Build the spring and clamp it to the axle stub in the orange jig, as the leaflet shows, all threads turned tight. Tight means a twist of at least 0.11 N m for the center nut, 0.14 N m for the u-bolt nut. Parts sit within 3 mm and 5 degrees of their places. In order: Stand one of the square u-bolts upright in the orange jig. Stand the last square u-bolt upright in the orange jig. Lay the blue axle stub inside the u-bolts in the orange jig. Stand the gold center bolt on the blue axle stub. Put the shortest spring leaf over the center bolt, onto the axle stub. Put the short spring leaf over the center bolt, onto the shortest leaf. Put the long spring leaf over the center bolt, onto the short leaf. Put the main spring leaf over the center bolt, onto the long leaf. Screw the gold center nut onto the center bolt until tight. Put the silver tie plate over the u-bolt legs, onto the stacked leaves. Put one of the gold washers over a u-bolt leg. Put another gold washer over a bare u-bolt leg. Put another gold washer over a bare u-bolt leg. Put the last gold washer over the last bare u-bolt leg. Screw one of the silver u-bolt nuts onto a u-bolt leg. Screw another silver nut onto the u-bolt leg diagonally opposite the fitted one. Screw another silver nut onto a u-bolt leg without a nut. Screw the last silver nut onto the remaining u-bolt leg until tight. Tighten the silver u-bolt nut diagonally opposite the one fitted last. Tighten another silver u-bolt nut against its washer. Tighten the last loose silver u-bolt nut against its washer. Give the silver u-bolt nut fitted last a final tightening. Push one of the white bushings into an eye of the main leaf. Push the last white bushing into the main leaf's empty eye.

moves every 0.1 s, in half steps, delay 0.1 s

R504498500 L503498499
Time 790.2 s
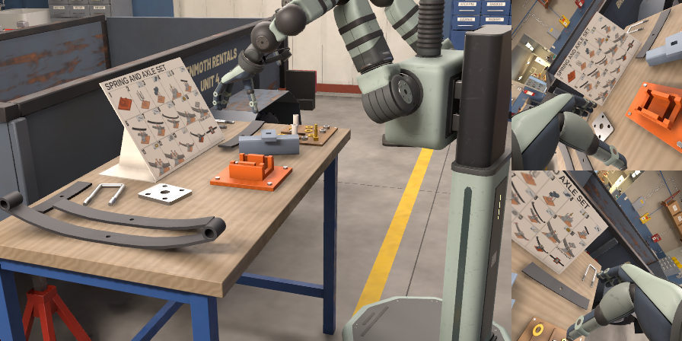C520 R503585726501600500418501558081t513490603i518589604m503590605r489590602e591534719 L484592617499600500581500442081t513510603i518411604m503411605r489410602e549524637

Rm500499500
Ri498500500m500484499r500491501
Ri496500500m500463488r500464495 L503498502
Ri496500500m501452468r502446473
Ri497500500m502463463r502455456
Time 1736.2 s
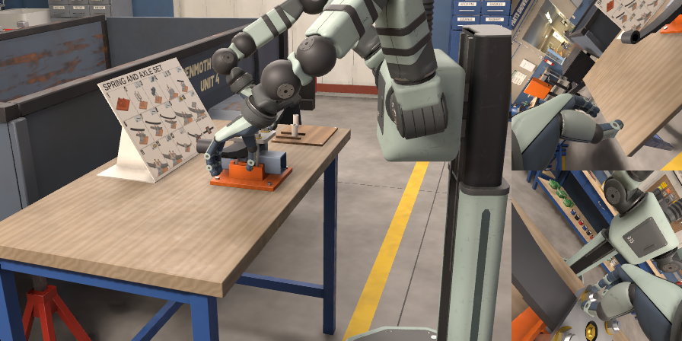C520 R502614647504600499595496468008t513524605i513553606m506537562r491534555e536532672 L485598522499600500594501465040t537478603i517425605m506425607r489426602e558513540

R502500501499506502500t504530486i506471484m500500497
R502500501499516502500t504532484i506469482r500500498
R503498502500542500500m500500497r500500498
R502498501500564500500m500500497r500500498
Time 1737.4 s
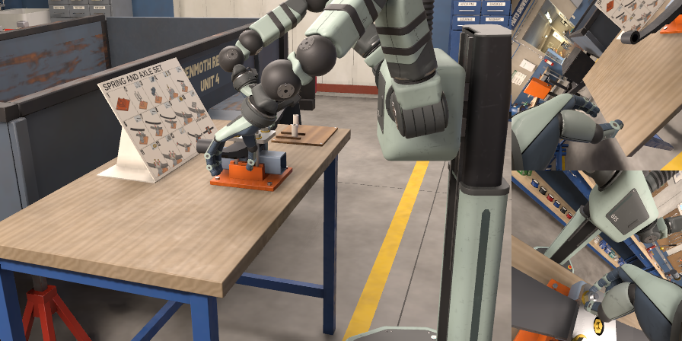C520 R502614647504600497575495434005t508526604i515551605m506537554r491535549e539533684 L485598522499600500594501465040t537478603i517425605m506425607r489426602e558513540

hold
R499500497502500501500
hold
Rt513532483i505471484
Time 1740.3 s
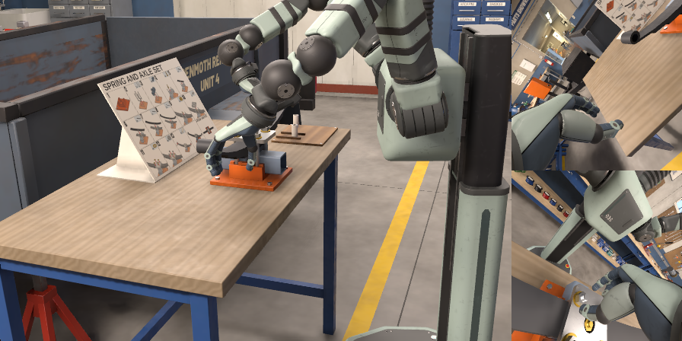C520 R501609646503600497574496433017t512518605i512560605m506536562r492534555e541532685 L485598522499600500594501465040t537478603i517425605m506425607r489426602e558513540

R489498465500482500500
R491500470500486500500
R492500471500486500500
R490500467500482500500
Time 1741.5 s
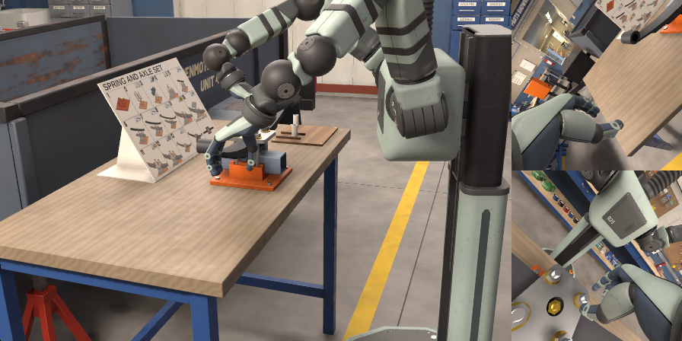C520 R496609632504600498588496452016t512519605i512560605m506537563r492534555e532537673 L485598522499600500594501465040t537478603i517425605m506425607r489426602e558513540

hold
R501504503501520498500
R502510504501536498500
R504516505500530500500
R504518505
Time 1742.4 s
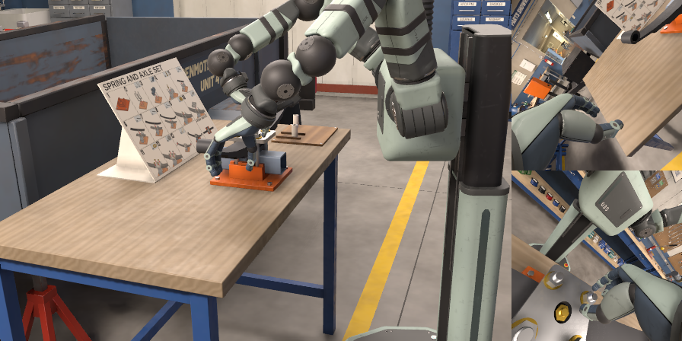C520 R496613632504600498578495437016t512519605i512560605m506536563r492534555e533537677 L485598522499600500594501465040t537478603i517425605m506425607r489426602e558513540

R501500503
hold
hold
hold
R503500502500484500500t500504500i500498500
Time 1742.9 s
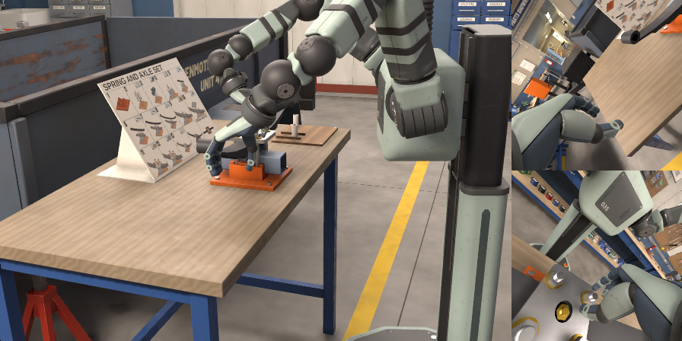C520 R496614632504600498578495437016t512519605i512560605m506536563r492534555e533537677 L485598522499600500594501465040t537478603i517425605m506425607r489426602e558513540

R502500504500472500500t500505500i500496500
R501500503500478500500t500505500
Rt500505500i500496500
Rt500504500i500496500
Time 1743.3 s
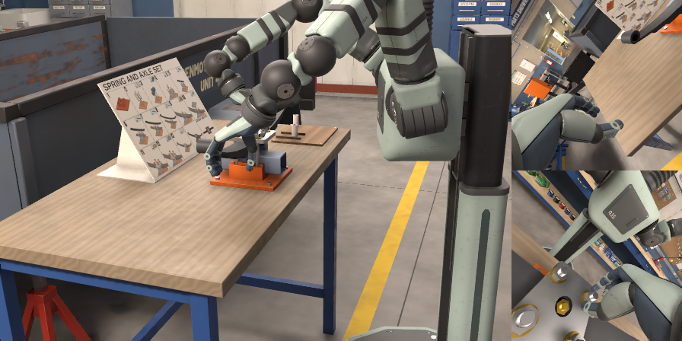C520 R496614633504600498585495448010t512524605i513557605m506537563r492534555e531538673 L485598522499600500594501465040t537478603i517425605m506425607r489426602e558513540

Rt500505500i500496500
Rt500500499i500496500
R503500502500502500500t502512496i502489497m500500499r500500499
R502500501500506500500t503525489i504477490m500500497r500500498
R502498501500516500500t505534483i506470484
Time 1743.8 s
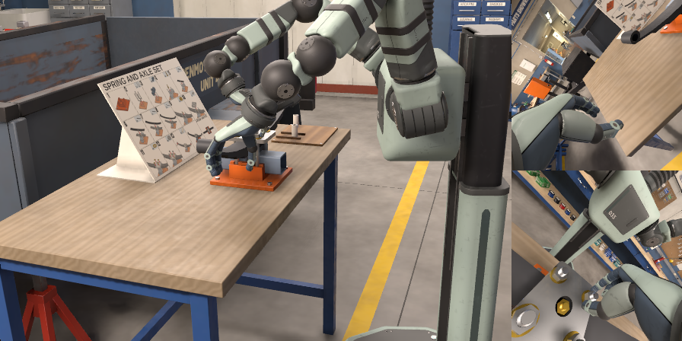C520 R496614633504600498585495448007t512526604i513554605m506537563r492534555e531538673 L485598522499600500594501465040t537478603i517425605m506425607r489426602e558513540

R503498502499542502500m500500497r500500498
R505498503499564502500i501471484m500500497r500500498
R504498500499548502500r500500498e516500549
R501498498500520500500t510532484m500500497r500500498
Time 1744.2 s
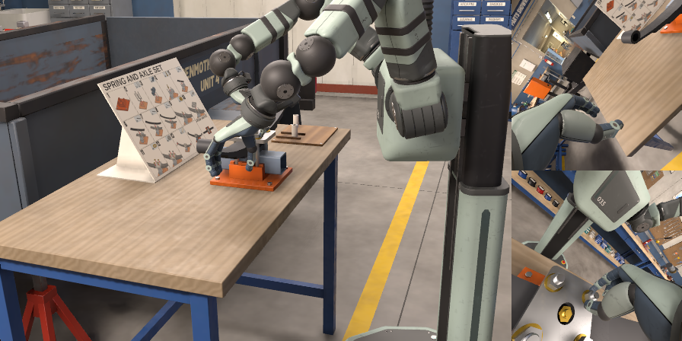C520 R496614633503600497568496427004t508528604i515552605m506537559r492534553e534537681 L485598522499600500594501465040t537478603i517425605m506425607r489426602e558513540

hold
Rt513532484m500500497r500500498
hold
R499498497t513533483m500500498r500501498
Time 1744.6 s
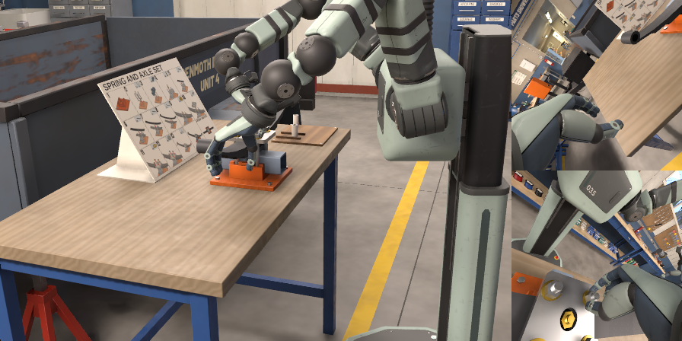C520 R496614633504600497561496421004t507528604i515551605m506537556r492534551e535537684 L485598522499600500594501465040t537478603i517425605m506425607r489426602e558513540

R498498496499502502500
Rt514533483m500501498r500501498
hold
hold
R498498496500504500500t514533482r500501499
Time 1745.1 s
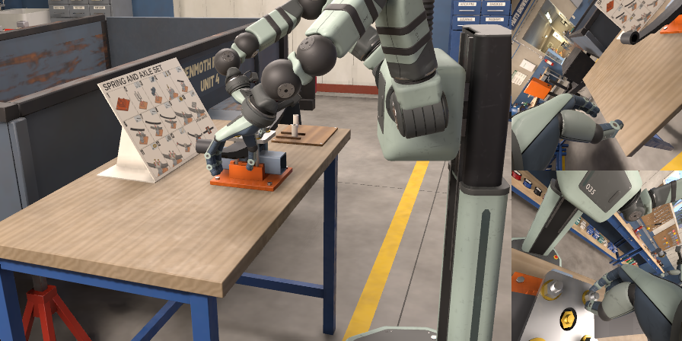C520 R496614633503600497560496420004t508528604i515552605m506537553r491535548e535537684 L485598522499600500594501465040t537478603i517425605m506425607r489426602e558513540

hold
R498498496
hold
Rt514533482i504472485
hold
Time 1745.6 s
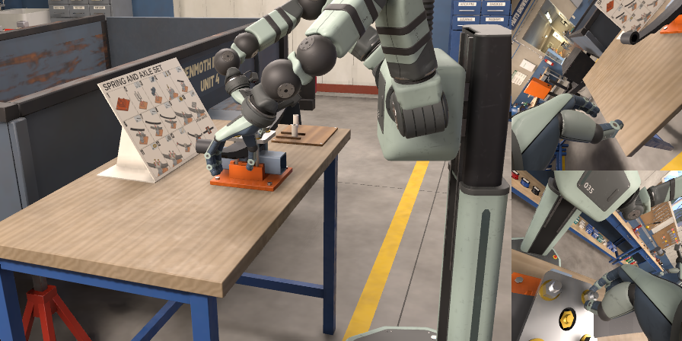C520 R496614632504600497559496420005t510527604i515552605m506538553r491536547e535537684 L485598522499600500594501465040t537478603i517425605m506425607r489426602e558513540

R498498499499502502500
R497498498499504502500
Rt515533482
R497498498500504500500
hold
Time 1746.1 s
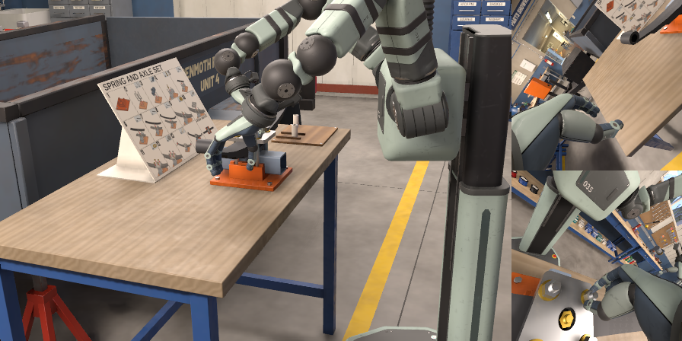C520 R496614632503600497558496419005t511527604i515552605m506538553r491536547e535537684 L485598522499600500594501465040t537478603i517425605m506425607r489426602e558513540

R498498499
hold
Rt511526489i503477490
R502496501t504509498i500492498
R503496502501498503500t500499500i501500500
R503496502499494502500i501500500
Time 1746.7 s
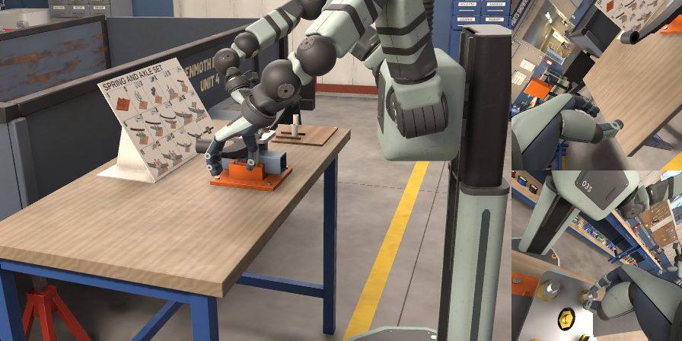C520 R495614632504600497558496418006t511527604i514553605m506538553r491536547e535537684 L485598522499600500594501465040t537478603i517425605m506425607r489426602e558513540

R503496502500486500500t501500500i501500500
R505498503500460500500t501500500i500500499
R505500503500436500500t501498499i500502499
R503500502500448500500t501493500i499507500m500499503r500499502
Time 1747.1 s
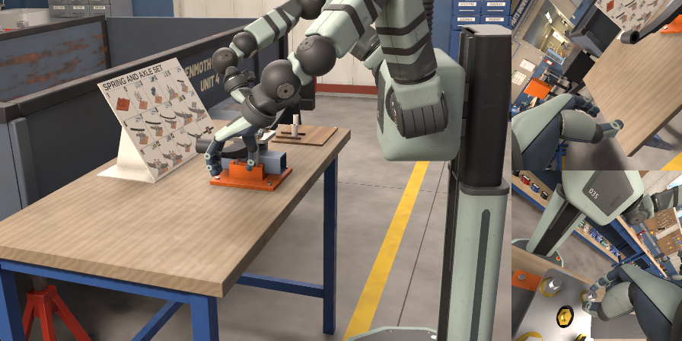C520 R496613632503600497569496428009t511524605i515555605m506538552r491536547e534537681 L485598522499600500594501465040t537478603i517425605m506425607r489426602e558513540

R502498501500472500500i499508500m500500505r500498505
R503498502500490500500t501496500i499505500m500500506r500498506
R505500503500496500500i499501500m500500505r500499505
Ri499498500m499500505r500500504
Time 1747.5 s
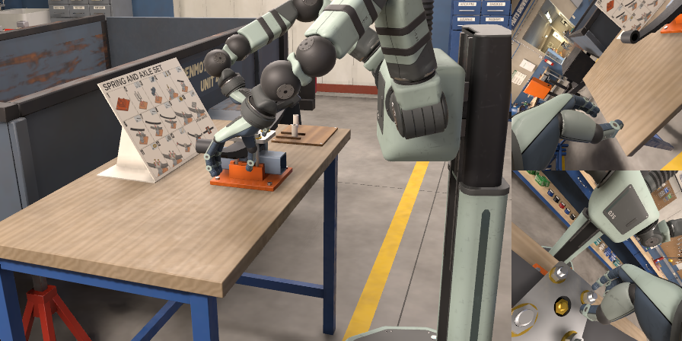C520 R496613632504600498585496448018t512519604i514562605m506537557r492534551e532538674 L485598522499600500594501465040t537478603i517425605m506425607r489426602e558513540

Rm499499504
Rr500500502
Rm500500501
R502498501500502500500t500501500
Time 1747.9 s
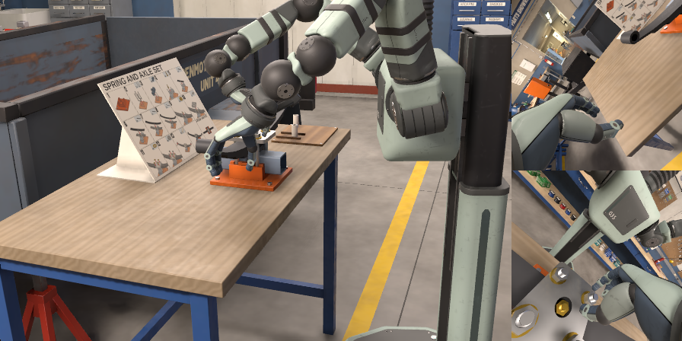C520 R496613633504600498586495448017t512519604i513560605m505536562r492534555e532538673 L485598522499600500594501465040t537478603i517425605m506425607r489426602e558513540

R502500501500510500500t500504500i499497500
R500502500500516500500i500497500
R502502501t500504500i500497500
R502500501500504500500t500503500i500496500
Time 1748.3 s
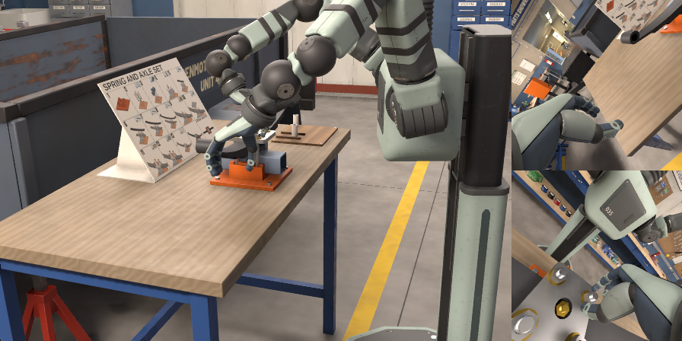C520 R496614632504600498582495442013t512522604i513558605m505537562r492534555e532538675 L485598522499600500594501465040t537478603i517425605m506425607r489426602e558513540

R502500501t500503500
Rt500503500i500496500
Rt500503500i500496500
R503498502500502500500t500498500i500496500
R503498502500506500500t501505499i501495499
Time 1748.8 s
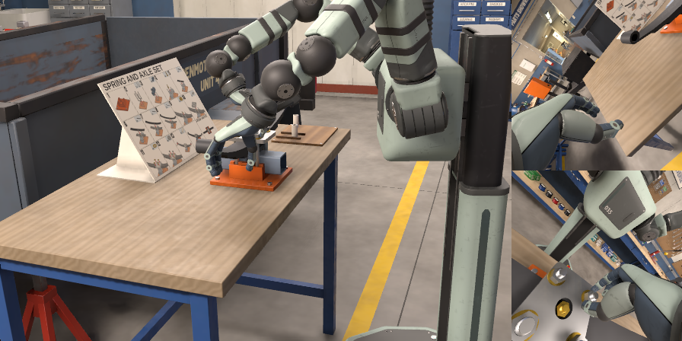C520 R496614632504600498581495442008t513525604i513554605m505537562r492534555e532538675 L485598522499600500594501465040t537478603i517425605m506425607r489426602e558513540

R502500501500514500500t502518494i503483494m500500498r500500498
R502500501499534502500t504531486i506473486m500500497
R502498501499550502500t504532484i506470484r500500497
R502498501500538500500t505532484i506470484m500500497
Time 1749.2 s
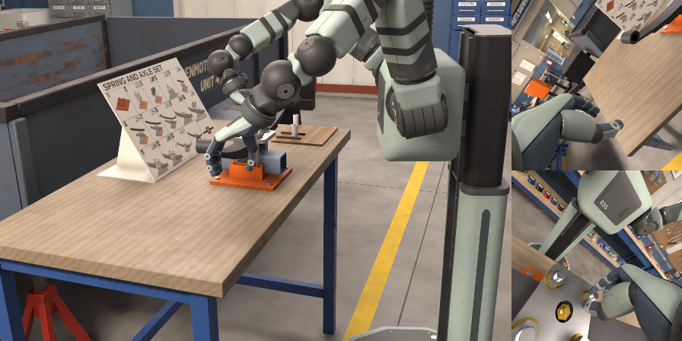C520 R496614632504600498573496432006t512526604i513552605m505537561r492534554e533538679 L485598522499600500594501465040t537478603i517425605m506425607r489426602e558513540

Rt508532484r500500498
Rm500500497r500500498
Rr500500498
hold
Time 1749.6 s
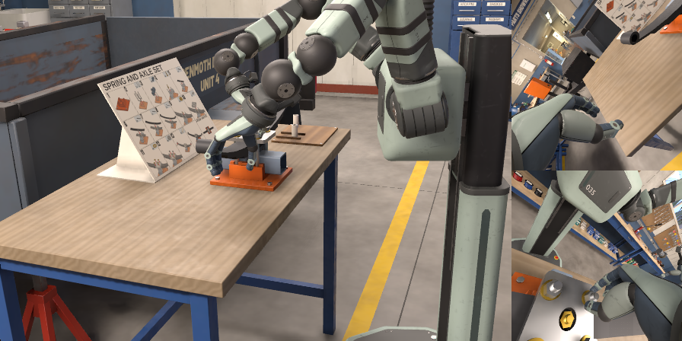C520 R496614633504600497561496421005t508527604i514552605m505537558r492534552e535537683 L485598522499600500594501465040t537478603i517425605m506425607r489426602e558513540

R501498498499504502500t510532484m500500498r500500498
R499498497501508503500
hold
Rt511532484m500500498r500501498
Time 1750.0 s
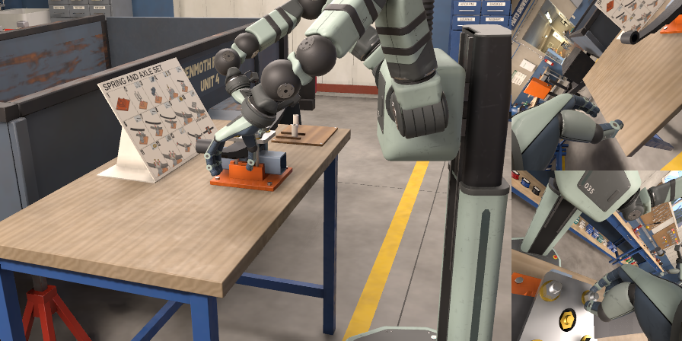C520 R496614632503600497559496419005t509527604i514551605m505537555r492534549e535537684 L485598522499600500594501465040t537478603i517425605m506425607r489426602e558513540

hold
hold
R497498498500502500500
R495498497500504500500t512533483m500501499r500501499
hold
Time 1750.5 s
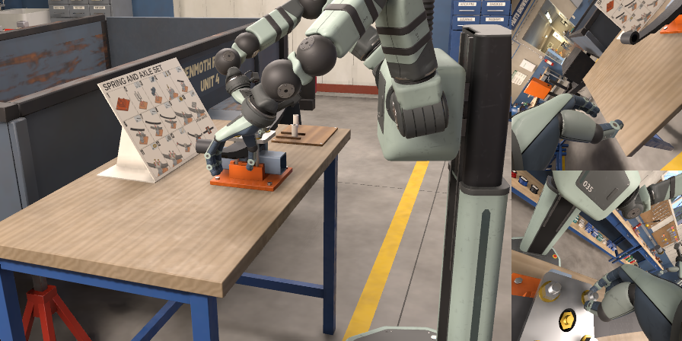C520 R496614632504600498558496418005t509527604i514552605m505537553r492535548e535537684 L485598522499600500594501465040t537478603i517425605m506425607r489426602e558513540

R497498498499502502500
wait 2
R497498498499502502500
R495498497499504502500t512533483i505471484
hold
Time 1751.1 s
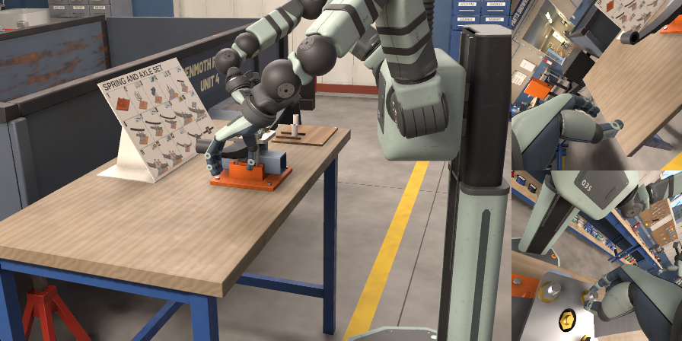C520 R496614632504600497557496418005t510527604i514552605m505538552r492536547e535537684 L485598522499600500594501465040t537478603i517425605m506425607r489426602e558513540

hold
Rt510526489i503477489
Rt504509497i501492497
Rt499500500i500501500
Rt499499500
Rt499499500i499500500
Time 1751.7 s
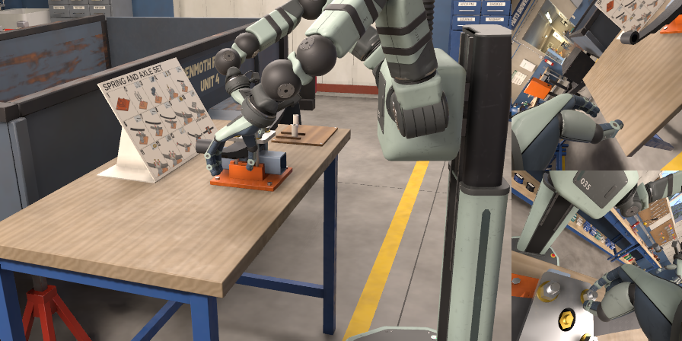C520 R495614632503600497556496417007t511526604i515554605m505538552r492536547e535537684 L485598522499600500594501465040t537478603i517425605m506425607r489426602e558513540

Rt500499500
Rt500497500i500501500
Rt501494500i500505500m500499503r500499502
Rt502495500i500506499m500499506r500498505
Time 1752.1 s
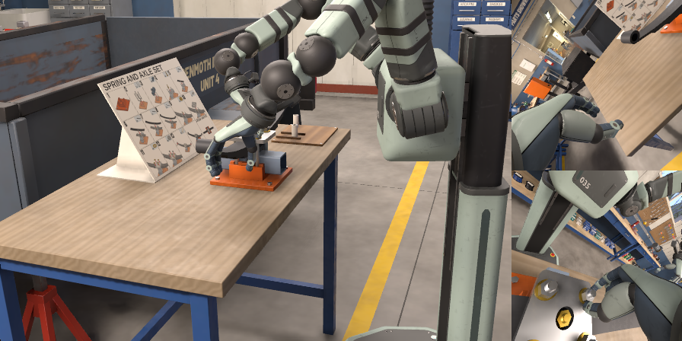C520 R495614631503600497556496417009t510525604i514555605m505538552r492536547e535537684 L485598522499600500594501465040t537478603i517425605m506425607r489426602e558513540

Ri499505499m500499507r500498507
R504496500i499501500m500499506
R504480500i499499500m500500504r500500504
R503458499500502500500m500500503
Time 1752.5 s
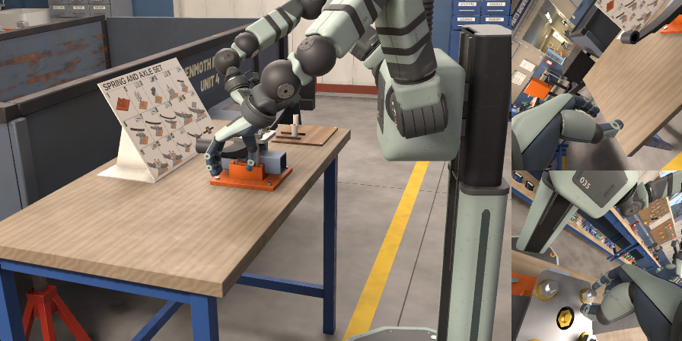C520 R495614632503600497555496417016t512520604i514561605m505537559r492534552e535537684 L485598522499600500594501465040t537478603i517425605m506425607r489426602e558513540

R502440501
R503434502t501500500r500500501
R503444502
R504460505
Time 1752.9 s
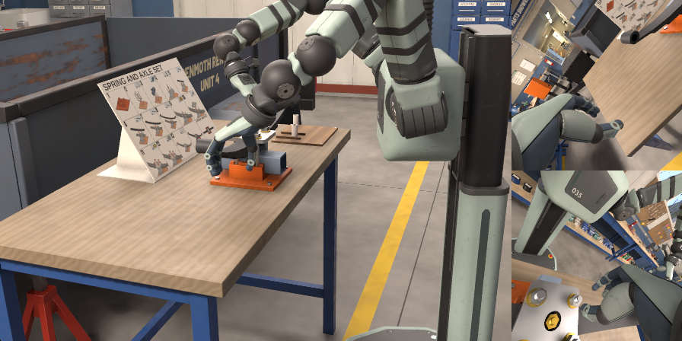C520 R495603632503600497555496416016t512520604i513560605m505536562r492534555e539534686 L485598522499600500594501465040t537478603i517425605m506425607r489426602e558513540

R509468520
R516468541500502500500
R526474574500504500500
R535482601500504500500
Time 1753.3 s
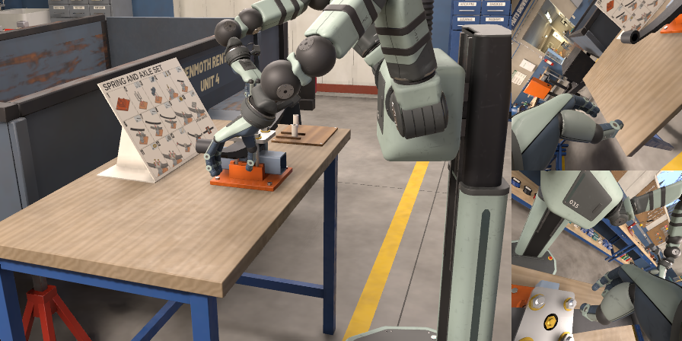C520 R496595636503600497554496416016t513519604i513560605m505536562r492534555e543531688 L485598522499600500594501465040t537478603i517425605m506425607r489426602e558513540

R540490616500504500500
R540496619500504500500
R541500621502506501500
R541500621502506501500
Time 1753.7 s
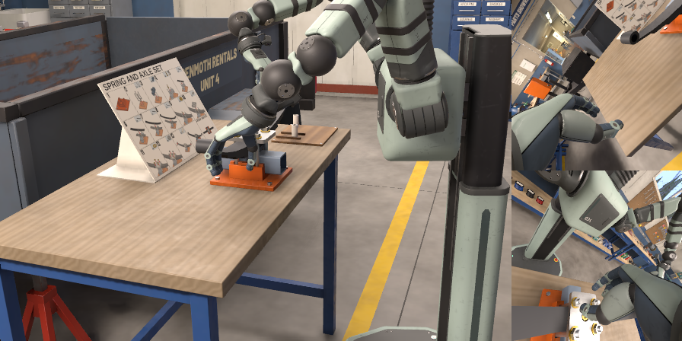C520 R504593659503600497551496414016t513519604i513560605m505536562r492534555e556527698 L485598522499600500594501465040t537478603i517425605m506425607r489426602e558513540

R542498620501504498500
R542498620501504498500
R539498620503506499500
R540500619502506501500
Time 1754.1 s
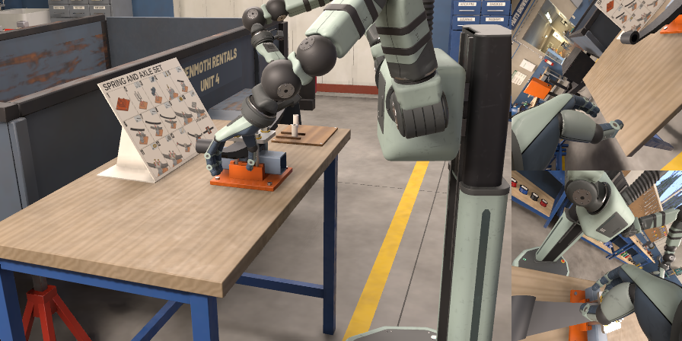C520 R511593681503600496548495413016t513519604i513560605m505536562r492534555e567524702 L485598522499600500594501465040t537478603i517425605m506425607r489426602e558513540

R540500619501506498500
R541500617501506498500e502506508
R538508610
R533520597502504501500
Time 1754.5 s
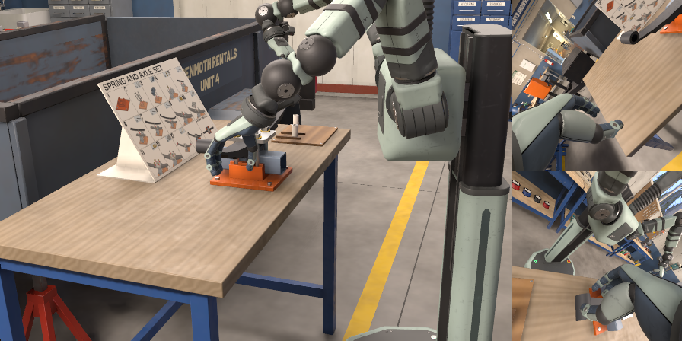C520 R520593710503600496543495410016t513519604i513560605m505536562r492534555e570525704 L485598522499600500594501465040t537478603i517425605m506425607r489426602e558513540

R524548570
R515576543
R507598519
R502610504
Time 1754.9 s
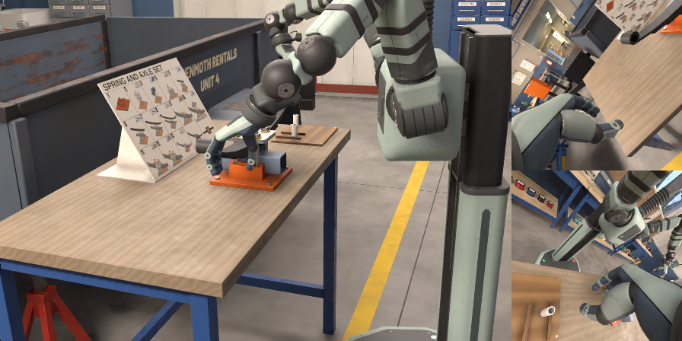C520 R525600725502600496542495409016t513519604i513560605m505536562r492534555e566530709 L485598523499600500594501465040t537478603i517425605m506425607r489426602e558513540

R501602498
R502582497
R504556498
R504534498
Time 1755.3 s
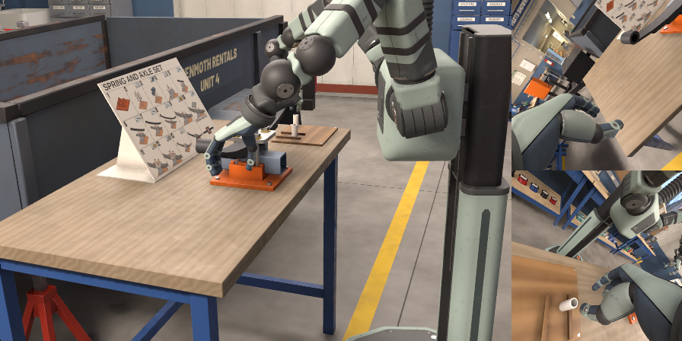C520 R525624726502600496542495409016t513519604i513560605m505536562r492534555e558537712 L485598523499600500594501465040t537478603i517425605m506425607r489426602e558513540

R501516498
R501506498
hold
hold
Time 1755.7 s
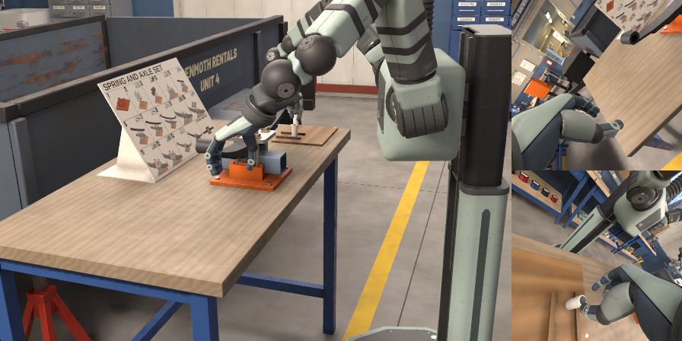C520 R525629726502600496542496409016t513519604i513560605m505536562r492534555e556540712 L485598522499600500594501465040t537478603i517425605m506425607r489426602e558513540

R501498498
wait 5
R502496497
hold
hold
hold
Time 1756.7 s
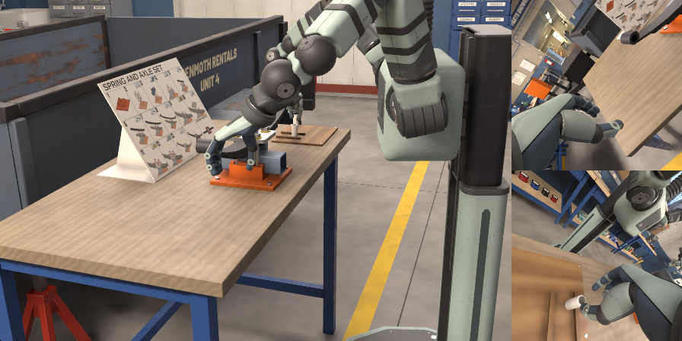C520 R525629726502600496542496409016t513519604i513560605m505536562r492534555e557539712 L485598522499600500594501465040t537478603i517425605m506425607r489426602e558513540

R501510498500502500500t500498500i500501500
R500520500
R500526500
R500524500
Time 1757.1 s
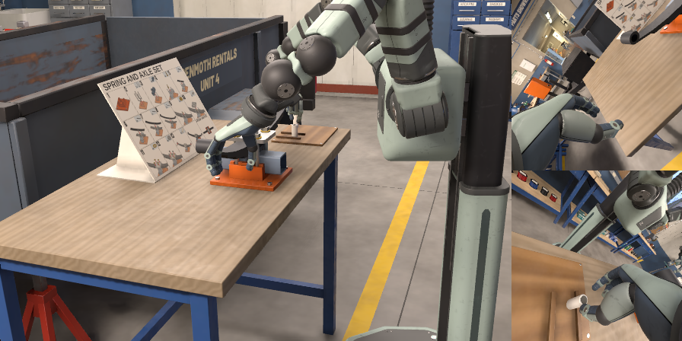C520 R525631726502600496541496409017t512518604i513560605m505536562r492534555e556541713 L485598522499600500594501465040t537478603i517425605m506425607r489426602e558513540

R501520498
R501512498500500500500
hold
R503500499
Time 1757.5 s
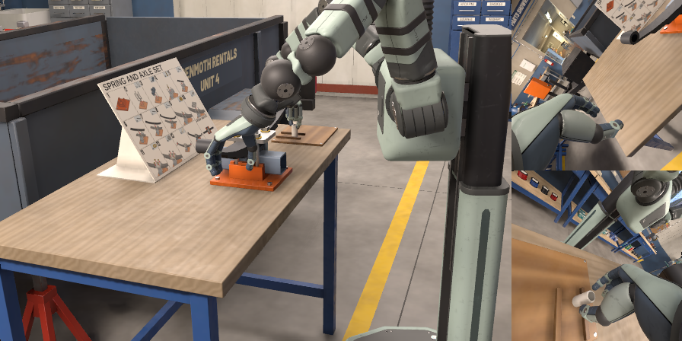C520 R525636726502600496541496409018t512518604i513561605m505536562r492534555e554543714 L485598523499600500594501465040t537478603i517425605m506425607r489426602e558513540

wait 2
Rt500501500
Rt500504500i499497500
hold
Rt500504500i500497500
Rt500503500i500496500
Rt500503500
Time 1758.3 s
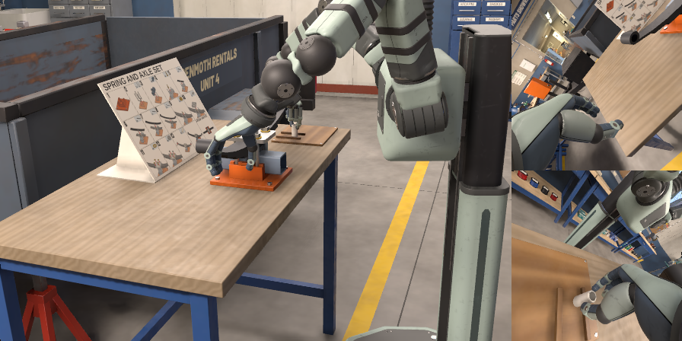C520 R525636726502600496541495409012t513522604i513558605m505536562r492534555e554544714 L485598522499600500594501465040t537478603i517425605m506425607r489426602e558513540

Ri500496500
Rt500503500i500496500
Ri500496500
Rt500503500i500496500
Rt500501500i500499500
Rt501506498i501494498m500500499r500500499
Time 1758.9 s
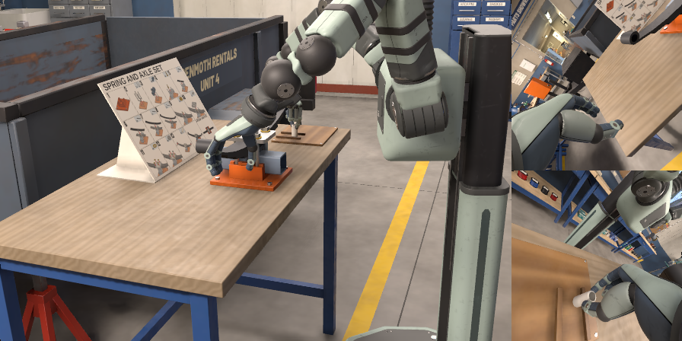C520 R525636726502600496541495409008t513525604i513553605m505536562r492534555e554544714 L485598522499600500594501465040t537478603i517425605m506425607r489426602e558513540

Rt501510497i502490497m500500497r500500497
Rt501511496i502489496
Rt501512497i502489496m500500497
R501496498m500500497r500500498
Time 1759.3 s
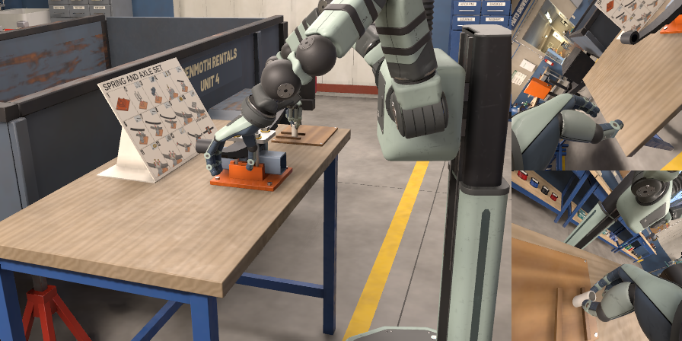C520 R525636726502600496541495409006t513526604i513552605m505536560r492534553e554544714 L485598523499600500594501465040t537478603i517425605m506425607r489426602e558513540

R501492498r500500498
R501488498m500500497r500500498
R503486499
R503482499m500500497r500500498
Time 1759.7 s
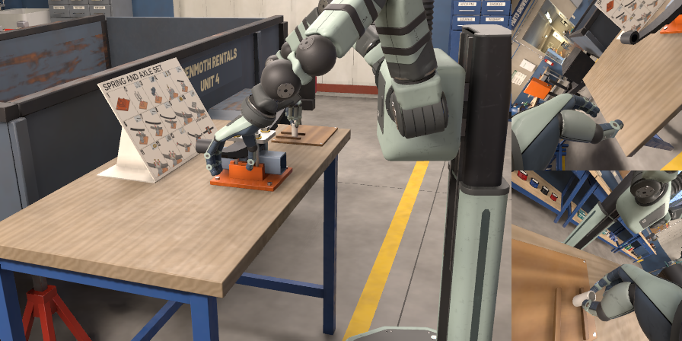C520 R525635726502600496541495409006t513526604i514552605m505537557r492534551e554543714 L485598523499600500594501465040t537478603i517425605m506425607r489426602e558513540

R501476498
R501474498
R504474498m500501498r500501498
R503482499
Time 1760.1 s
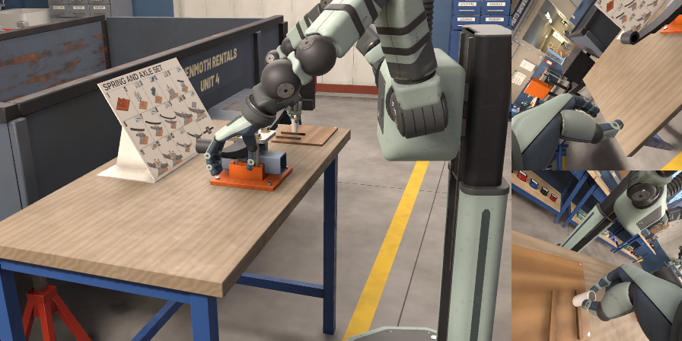C520 R525631726502600496541495409006t513526604i514552605m506537554r492534549e556541713 L485598523499600500594501465040t537478603i517425605m506425607r489426602e558513540

R501490498
R501496498
Rr500501499
hold
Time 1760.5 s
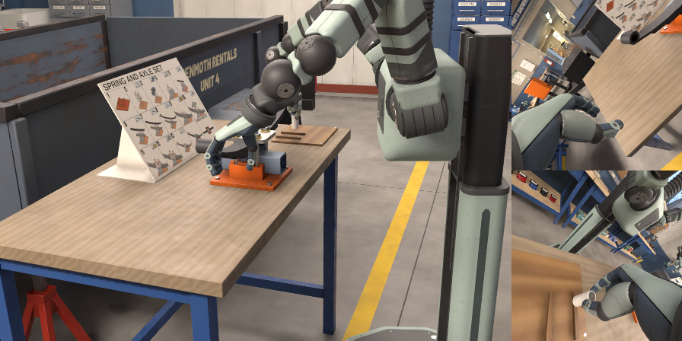C520 R525628726502600496541495409006t513526604i514552605m506538553r492535548e557539712 L485598523499600500594501465040t537478603i517425605m506425607r489426602e558513540

hold
B498500500
B490500500
B478500500
B466500500
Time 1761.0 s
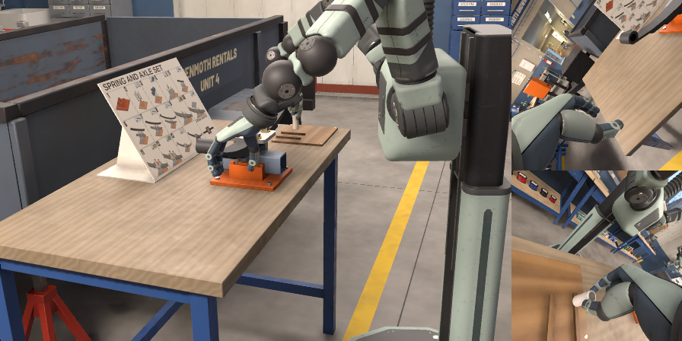C520 R527629726503600496541495409006t513526604i514552605m506538553r492536547e558539712 L487599522500600500594500465040t537478603i517425605m506425607r489426602e559513540

B457500501
B448500501
R501498498 B441500501
B436500500
